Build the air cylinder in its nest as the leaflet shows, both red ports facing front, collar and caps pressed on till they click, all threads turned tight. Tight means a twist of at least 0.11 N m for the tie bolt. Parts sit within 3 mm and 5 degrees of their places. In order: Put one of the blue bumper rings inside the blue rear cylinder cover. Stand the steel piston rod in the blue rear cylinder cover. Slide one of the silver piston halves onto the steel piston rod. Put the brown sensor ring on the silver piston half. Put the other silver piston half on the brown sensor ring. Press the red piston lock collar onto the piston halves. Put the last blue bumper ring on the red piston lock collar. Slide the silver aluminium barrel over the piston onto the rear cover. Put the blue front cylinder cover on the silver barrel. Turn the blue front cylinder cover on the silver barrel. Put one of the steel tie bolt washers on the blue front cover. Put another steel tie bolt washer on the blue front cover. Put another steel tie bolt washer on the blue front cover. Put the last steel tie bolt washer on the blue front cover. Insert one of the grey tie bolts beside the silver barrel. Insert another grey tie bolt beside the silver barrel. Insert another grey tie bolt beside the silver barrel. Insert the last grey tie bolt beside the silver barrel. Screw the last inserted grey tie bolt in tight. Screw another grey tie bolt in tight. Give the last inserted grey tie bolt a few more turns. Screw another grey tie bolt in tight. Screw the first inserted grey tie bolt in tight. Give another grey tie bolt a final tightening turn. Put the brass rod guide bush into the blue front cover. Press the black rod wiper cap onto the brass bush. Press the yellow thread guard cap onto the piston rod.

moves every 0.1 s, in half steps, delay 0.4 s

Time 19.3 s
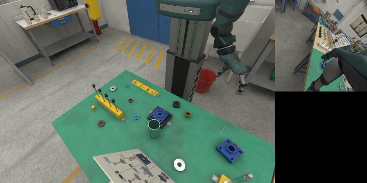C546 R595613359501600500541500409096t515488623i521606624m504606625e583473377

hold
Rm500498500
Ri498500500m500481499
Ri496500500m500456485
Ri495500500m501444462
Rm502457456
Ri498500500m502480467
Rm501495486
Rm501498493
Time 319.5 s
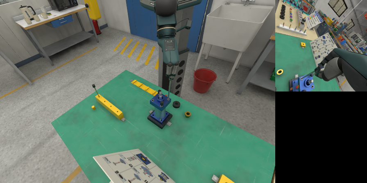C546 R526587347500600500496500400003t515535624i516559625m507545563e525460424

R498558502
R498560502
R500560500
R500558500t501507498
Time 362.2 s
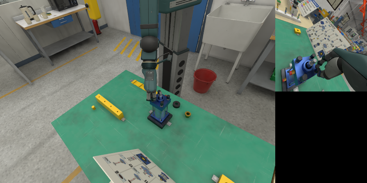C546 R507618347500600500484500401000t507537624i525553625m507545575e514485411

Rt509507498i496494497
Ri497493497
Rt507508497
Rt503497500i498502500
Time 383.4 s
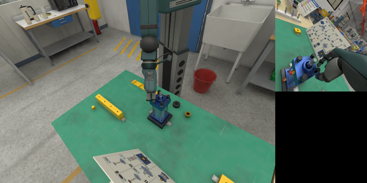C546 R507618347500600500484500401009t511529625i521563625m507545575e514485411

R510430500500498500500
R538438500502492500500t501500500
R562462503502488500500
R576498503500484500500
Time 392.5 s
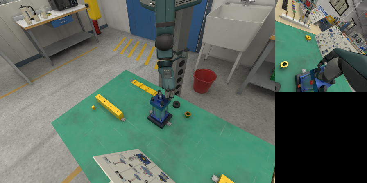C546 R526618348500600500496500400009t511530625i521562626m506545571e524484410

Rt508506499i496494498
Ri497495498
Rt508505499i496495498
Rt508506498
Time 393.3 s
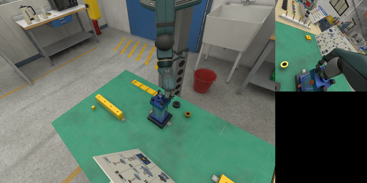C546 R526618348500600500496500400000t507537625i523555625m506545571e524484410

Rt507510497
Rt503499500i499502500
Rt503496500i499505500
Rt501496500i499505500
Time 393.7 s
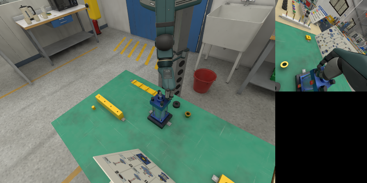C546 R526618348500600500496500400002t512534625i518558626m506545571e524484410

Rt496497500i503503500
Rt490501500i508500500
Rt488505500i512496500
Rt490507500i509494500
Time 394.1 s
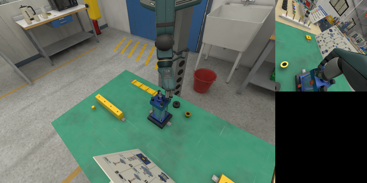C546 R526618348500600500496500400005t516532625i516560626m506545571e524484410

Rt497507499i504493499
Rt504509499i498492498
Rt508510499i495490498
Rt509506500i496494499
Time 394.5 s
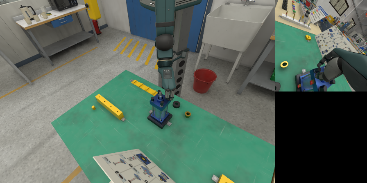C546 R526618348500600500496500400007t508531625i523561626m506545571e524484410

Rt508505499
Ri497495498
Rt508506498i496495497
Rt509506498i496495497
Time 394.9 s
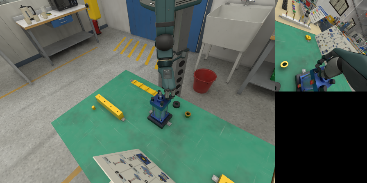C546 R526618348500600500496500400000t505538625i526554625m506545571e524484410

Rt509507497i495495497
Rt510508497
Ri497493497
Rt508509497
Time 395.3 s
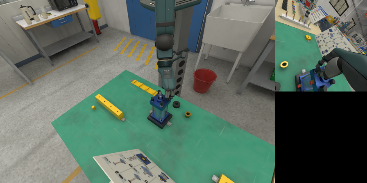C546 R526618348500600500496500400000t507537625i524554626m506545571e524484410

Rt504500500i498501500
Rt503497500i499504500
Rt502496500i499505500
Rt498497500i501504500
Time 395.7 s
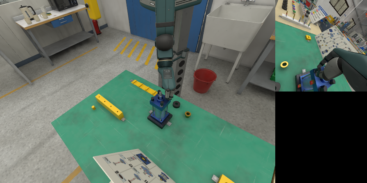C546 R526618348500600500496500400002t513534625i518558625m506545571e524484410

Rt492499500i506501500
Rt488503500i511497500
Rt488506500i511494500
Rt494507500i506494500
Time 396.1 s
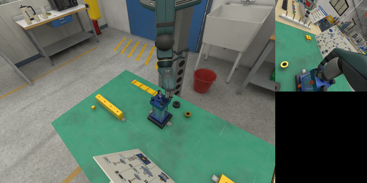C546 R526618348500600500496500400006t516532625i516561625m506545571e524484410

Rt501508499i499492499
Rt507510499i495490498
Rt508509498i495491497
Rt508505499i497495498
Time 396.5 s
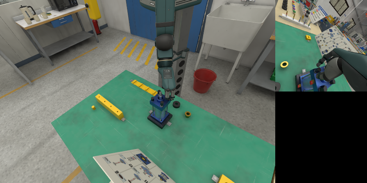C546 R526618348500600500496500400005t505532625i526560626m506545571e524484410

Rt508505499i497495498
Rt509505499i497495498
Rt509506498i496495497
Rt509506498i496495497
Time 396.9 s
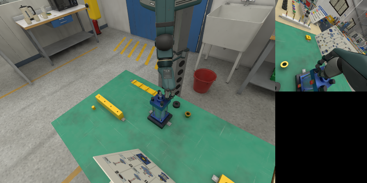C546 R526618348500600500496500400000t505538625i525554625m506545571e524484410

Rt510507497i496494497
Ri496493497
hold
Rt507510498i499492498
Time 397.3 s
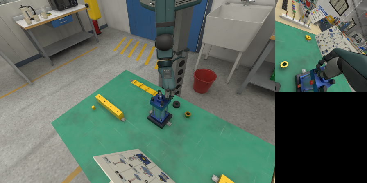C546 R526618348500600500496500400000t507537625i523555626m506545571e524484410

Rt503498500i499503500
Rt502496500i499505500
Rt500496500i500505500
Rt495498500i505503500
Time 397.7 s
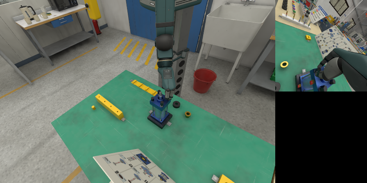C546 R526618348500600500496500400003t514534624i516558625m506545571e524484410

Rt490501500i510499500
Rt487505500i511495500
Rt491506500i508494500
Rt498508499i502493499
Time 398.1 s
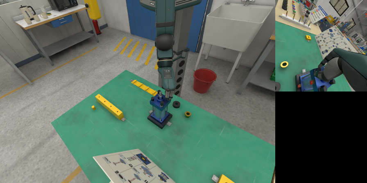C546 R526618348500600500496500400007t516531625i515562625m506545571e524484410

Rt505509499i497491498
Rt508510499i495490498
Rt508506500i496494499
Rt508505499
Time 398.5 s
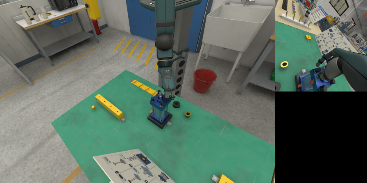C546 R526618348500600500496500400005t505532625i526560626m506545571e524484410

Ri496495498
Rt509506498i496495497
Rt509506498i496495497
Rt509507497i496494497
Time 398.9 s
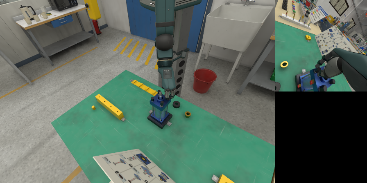C546 R526618348500600500496500400000t506538625i525554625m506545571e524484410

Rt509508497i496493497
Rt509509497
hold
Rt504500500i499502500
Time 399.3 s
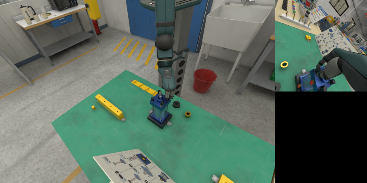C546 R526618348500600500496500400000t508536625i521556625m506545571e524484410

Rt502496500i499505500
Ri499505500
Rt497497500i503503500
Rt492500500i508500500
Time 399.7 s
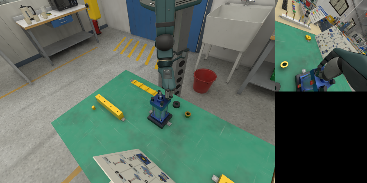C546 R526618348500600500496500400003t514534625i516558625m506545571e524484410

Rt488504500i511497500
Rt489506500i510495500
Rt495507500i504494500
Rt502509499i498492499
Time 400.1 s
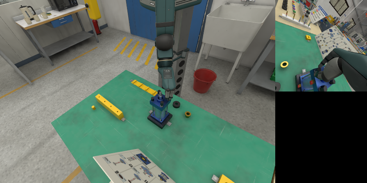C546 R526618348500600500496500400008t516530625i516562625m506545571e524484410

Rt507510499i495490498
Rt509506499
Ri497495498
Rt508505499i497495498
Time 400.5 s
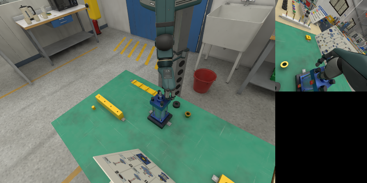C546 R526618348500600500496500400002t503535625i528558626m506545571e524484410

Rt508506498i496495497
Rt508506498i496495497
Rt509507497i496494497
Rt509507497i496493497
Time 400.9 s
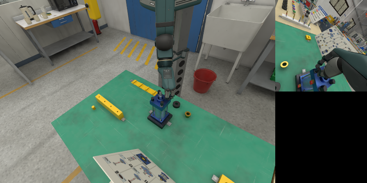C546 R526618348500600500496500400000t506538625i524554626m506545571e524484410

Rt509508497
Ri498492498
Rt504500500i498501500
Rt503498500i499503500
